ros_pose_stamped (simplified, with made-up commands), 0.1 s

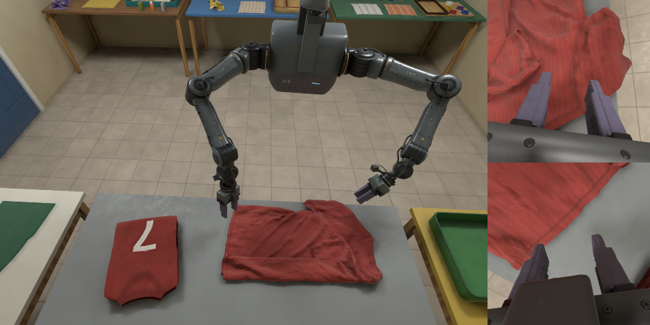R 627 -268 901, 30 4 -95, 81 -55 23, 54. L 495 295 917, 30 -67 -67, -89 5 -45, 42. Base. Camera 1213 -123 1937, -64 -9 -76, -13 99 0
right_pose: {position: {x: 0.6271, y: -0.2685, z: 0.9013}, orientation: {x: 0.868, y: 0.473, z: 0.143, w: 0.053}}
right_gripper: {position: 0.0538}
left_pose: {position: {x: 0.4955, y: 0.2954, z: 0.9173}, orientation: {x: 0.569, y: -0.716, z: 0.391, w: 0.100}}
left_gripper: {position: 0.0416}
base: {forward: 0.0000, left: 0.0000, turn_left: 0.000}

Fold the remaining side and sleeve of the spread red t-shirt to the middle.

right_pose: {position: {x: 0.6096, y: -0.2673, z: 0.8990}, orientation: {x: 0.839, y: 0.529, z: 0.121, w: 0.047}}
left_pose: {position: {x: 0.4780, y: 0.3004, z: 0.9158}, orientation: {x: 0.594, y: -0.694, z: 0.382, w: 0.137}}
base: {forward: 0.0000, left: -0.0001, turn_left: 0.000}
